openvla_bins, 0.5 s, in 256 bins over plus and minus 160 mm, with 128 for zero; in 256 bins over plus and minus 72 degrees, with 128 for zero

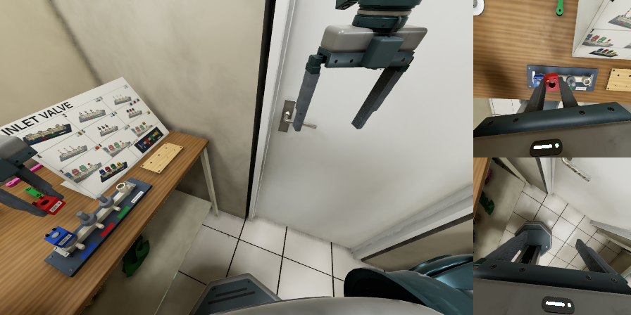R 204 -77 350, 0 69 72, 100 -4 4, 128. L -469 114 390, -1 69 72, 16 -71 69, 33. Base. Camera 513, 0 -70 -72

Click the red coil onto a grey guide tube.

128 128 128 128 128 128 255 139 139 142 128 134 135 45 128 128 128
